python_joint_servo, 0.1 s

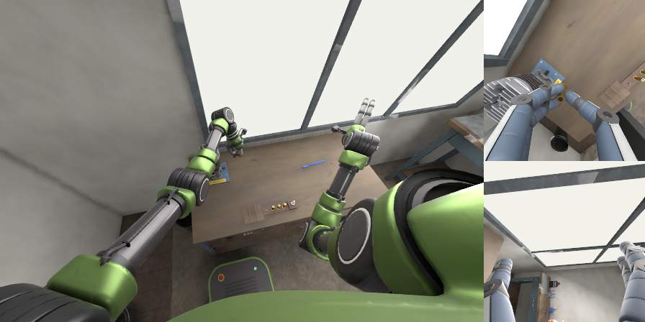R joints 40 10 121 0 -81 0, 548 -615 535, 77 -64 0, 0 0 100, 126, tips 0 -87 139, 12 86 140, -12 85 140. L joints -25 50 43 31 -104 62, 651 -102 308, 15 -1 -99, -82 -56 -13, 1, tips 0 8 145, 12 -9 147, -12 -11 146. Torso joints 834. Base. Camera 106 -18 1029, 56 -12 -82, -22 -98 0
right.servo_j([0.706, 0.167, 2.114, 0.008, -1.406, -0.007])
right.gripper.move(0.126)
right.move_thumb(0.000, -0.087, 0.139)
right.move_index(0.012, 0.086, 0.140)
right.move_middle(-0.012, 0.085, 0.140)
left.servo_j([-0.443, 0.868, 0.745, 0.546, -1.819, 1.084])
left.gripper.move(0.001)
left.move_thumb(0.000, 0.008, 0.145)
left.move_index(0.012, -0.009, 0.147)
left.move_middle(-0.012, -0.011, 0.146)
torso.move(0.834)
base.move(0.000, 0.000, 0.000)

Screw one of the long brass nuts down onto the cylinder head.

right.move_index(0.012, 0.087, 0.139)
right.move_middle(-0.012, 0.086, 0.139)
left.servo_j([-0.400, 0.822, 0.837, 0.615, -1.709, 1.377])
left.gripper.move(0.000)
left.move_thumb(0.000, 0.003, 0.143)
left.move_index(0.012, -0.004, 0.145)
left.move_middle(-0.012, -0.006, 0.145)
